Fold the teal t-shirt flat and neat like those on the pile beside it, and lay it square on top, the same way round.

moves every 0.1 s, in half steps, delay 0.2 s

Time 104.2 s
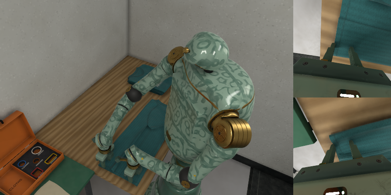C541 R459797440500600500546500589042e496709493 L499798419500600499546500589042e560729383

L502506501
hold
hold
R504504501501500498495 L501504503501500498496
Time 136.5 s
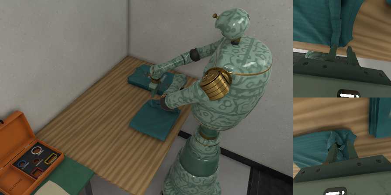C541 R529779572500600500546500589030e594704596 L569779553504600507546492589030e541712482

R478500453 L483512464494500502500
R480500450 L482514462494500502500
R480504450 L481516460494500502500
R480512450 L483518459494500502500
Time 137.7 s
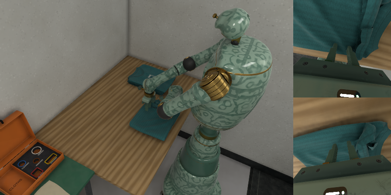C541 R519792549500600500546500589030e581706569 L560792536500600500546500589030e538715470

R510506524 L509508518
R510502529 L513502521
R509500527 L512500519
R510500524 L510500520
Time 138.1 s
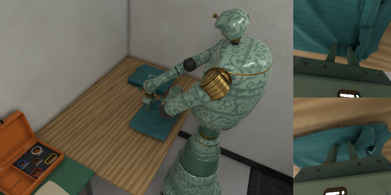C541 R521794554500600500546500589030e583707572 L562794539500600500546500589030e541716474

R511500526 L510500520
R510500524 L510500520
R511500526 L510500520
R511500526 L512500519
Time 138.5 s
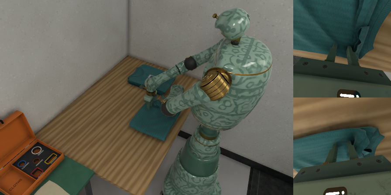C541 R523794559500600500546500589030e586707577 L564795543500600500546500589030e544716478

R510500524 L510500520
R511502526 L510498520
R511500526 L510500520
R511500526e506494521 L510500520
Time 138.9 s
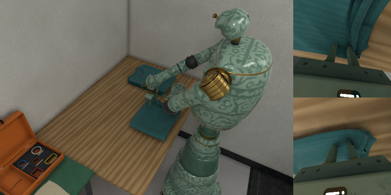C541 R525794565500600500546500589030e588708582 L566795547500600500546500589030e547716482

R511500526e506496521 L510500520
R509500527e508498519 L510500520502500499500
R510500524 L512500519503500497500
R511500526 L513498521505500496500
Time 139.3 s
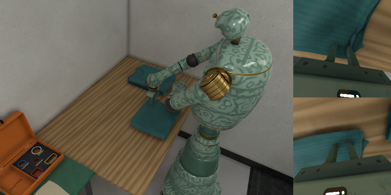C541 R527794570500600500546500589030e590707586 L569795552500600500546500589030e550715486

R511502526 L511500521506500498500
R511502526 L511500521507500497500
R511500526 L510500520507500497500
R511500526 L511500521509500496500
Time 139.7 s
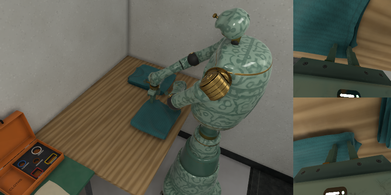C541 R529795576500600500546500589030e593707590 L571795557503600504546495589030e552715489

R509500527 L513500521507500497500
R510500524 L513498521507500497500
R511500526 L511498521507500497500
R511502526 L511500521507500497500
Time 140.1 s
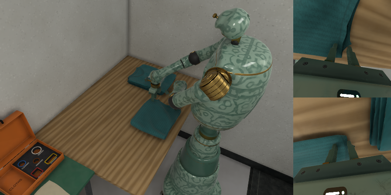C541 R531795582500600500546500589030e595707593 L574795561505599510546489588030e554714490

R508496520 L509494518506500498500
R505486513 L506484510504500498500
R502472504 L501472502500500500500
R499462498499500498500 L498462496494500502500e479490502
